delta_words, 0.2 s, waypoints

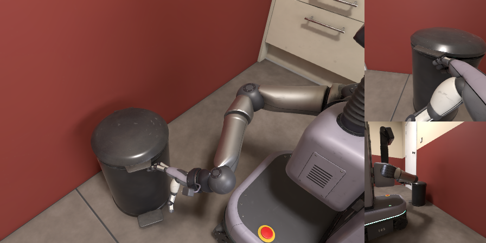R -73 692 367, -66 69 -31, -48 -6 88, 81, tips 13 -31 89, 17 109 90, 3 110 91, -11 111 88. Camera 1021, 0 74 68, 100 0 0

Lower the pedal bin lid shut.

R down 5 tipaway 0t500500501i501501500m501500500r500500500
